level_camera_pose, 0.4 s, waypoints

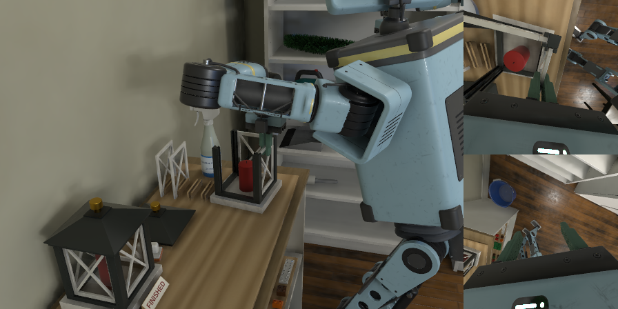R 565 444 1676, 0 100 1, 95 0 31, 77. L 75 605 1217, -1 100 0, 90 1 -43, 5. Base. Camera 783, -2 45 89, 100 5 0
R641611669500600501595500531077 L519651554499600500590501457005 B500500500

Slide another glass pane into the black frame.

R641611669499600502595500530077 L519652554500600501590500457000
